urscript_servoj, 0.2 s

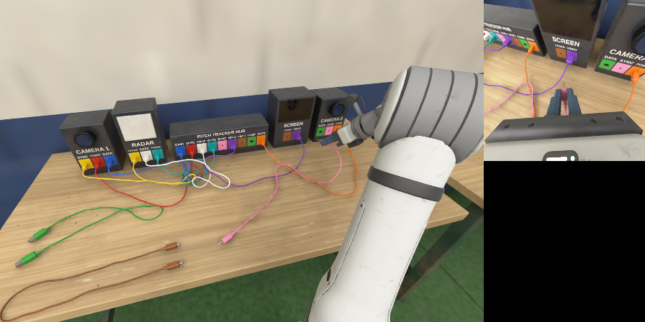R joints 42 23 96 53 57 -99, 596 -280 105, 62 34 -71, 47 -88 -1, 12. Torso joints 335. Base. Head -12 38. Camera 8 132 530, 77 -16 -61, -20 -98 0
servoj([0.7305, 0.3989, 1.6777, 0.9266, 0.9875, -1.7193])
rq_move(228)
set_torso([0.335])
set_base([0.000, 0.000, 0.0000])
set_head([-0.2023, 0.6588])

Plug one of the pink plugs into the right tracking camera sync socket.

servoj([0.7188, 0.4684, 1.5758, 0.9239, 0.8365, -1.5428])
rq_move(255)
set_head([-0.2011, 0.6593])
